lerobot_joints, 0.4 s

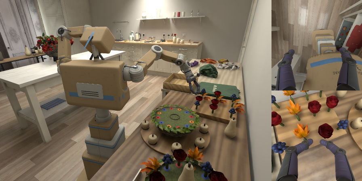R joints 113 11 112 81 28 40 14, 276 -702 112, -38 -45 -81, -78 63 1, 18, tips 0 -19 145, 0 16 145. L joints 153 17 -93 110 -81 60 -84, 252 130 315, 0 0 -100, 0 -100 0, 126, tips 0 75 146, 0 -74 147. Torso joints 434. Base. Camera -900 -555 648, 87 27 -42, 27 -96 -4
{"right_j1.pos": 113.0, "right_j2.pos": 11.3, "right_j3.pos": 112.2, "right_j4.pos": 81.4, "right_j5.pos": 28.2, "right_j6.pos": 39.8, "right_j7.pos": 14.2, "right_grip.pos": 15, "right_thumb_x.pos": 0.0, "right_thumb_y.pos": -18.6, "right_thumb_z.pos": 145.5, "right_index_x.pos": 0.0, "right_index_y.pos": 16.5, "right_index_z.pos": 145.1, "left_j1.pos": 153.4, "left_j2.pos": 16.8, "left_j3.pos": -93.3, "left_j4.pos": 110.0, "left_j5.pos": -81.3, "left_j6.pos": 59.7, "left_j7.pos": -83.6, "left_grip.pos": 100, "left_thumb_x.pos": 0.0, "left_thumb_y.pos": 74.6, "left_thumb_z.pos": 146.0, "left_index_x.pos": 0.0, "left_index_y.pos": -74.0, "left_index_z.pos": 146.6, "t1.pos": 433.5, "forward.pos": 0.0, "left.pos": 0.0, "turn_left.pos": 0.0}

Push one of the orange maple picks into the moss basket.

{"right_j1.pos": 106.2, "right_j2.pos": 9.2, "right_j3.pos": 113.4, "right_j4.pos": 79.4, "right_j5.pos": 27.6, "right_j6.pos": 30.2, "right_j7.pos": 10.1, "right_grip.pos": 18, "right_thumb_x.pos": 0.0, "right_thumb_y.pos": -20.2, "right_thumb_z.pos": 145.6, "right_index_x.pos": 0.0, "right_index_y.pos": 19.4, "right_index_z.pos": 146.2, "left_j1.pos": 153.4, "left_j2.pos": 16.9, "left_j3.pos": -93.2, "left_j4.pos": 110.1, "left_j5.pos": -81.3, "left_j6.pos": 59.8, "left_j7.pos": -83.5, "left_grip.pos": 100, "left_thumb_x.pos": 0.0, "left_thumb_y.pos": 74.6, "left_thumb_z.pos": 146.0, "left_index_x.pos": 0.0, "left_index_y.pos": -74.0, "left_index_z.pos": 146.6, "t1.pos": 433.5, "forward.pos": 0.2, "left.pos": -0.1, "turn_left.pos": 0.0}
